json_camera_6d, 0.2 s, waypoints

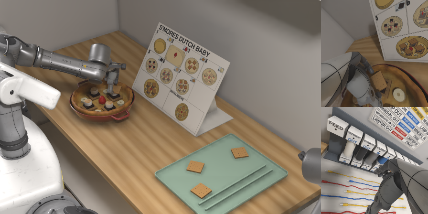R 448 270 1224, 1 82 57, 97 -15 19, 104, tips 9 -10 133, 25 112 135, 7 113 135, -11 113 131. L -186 -78 2044, 1 82 57, -14 56 -81, 36, tips 13 -15 126, 16 -86 127, 7 -47 80, -11 -44 71. Base. Camera 1163, -1 -82 -57
{"right": {"position": [0.448, 0.270, 1.224], "rotation": [-0.243, -0.551, 0.799, 0.970, -0.146, 0.195], "gripper": 0.104, "thumb": [0.009, -0.010, 0.133], "index": [0.025, 0.112, 0.135], "middle": [0.007, 0.113, 0.135], "ring": [-0.011, 0.113, 0.131]}, "left": {"position": [-0.186, -0.078, 2.044], "rotation": [0.990, 0.069, -0.125, -0.142, 0.564, -0.814], "gripper": 0.036, "thumb": [0.013, -0.015, 0.126], "index": [0.016, -0.086, 0.127], "middle": [0.007, -0.047, 0.080], "ring": [-0.011, -0.044, 0.071]}, "base": [0.000, 0.000, 0.000]}

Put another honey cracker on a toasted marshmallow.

{"right": {"position": [0.448, 0.270, 1.224], "rotation": [-0.243, -0.552, 0.797, 0.970, -0.146, 0.195], "gripper": 0.104, "thumb": [0.009, -0.010, 0.133], "index": [0.025, 0.112, 0.135], "middle": [0.007, 0.113, 0.135], "ring": [-0.011, 0.113, 0.131]}, "left": {"position": [-0.176, -0.090, 2.016], "rotation": [0.989, 0.071, -0.129, -0.146, 0.563, -0.813], "gripper": 0.035, "thumb": [0.013, -0.015, 0.126], "index": [0.016, -0.086, 0.127], "middle": [0.007, -0.047, 0.080], "ring": [-0.011, -0.044, 0.071]}, "base": [0.000, 0.000, 0.000]}
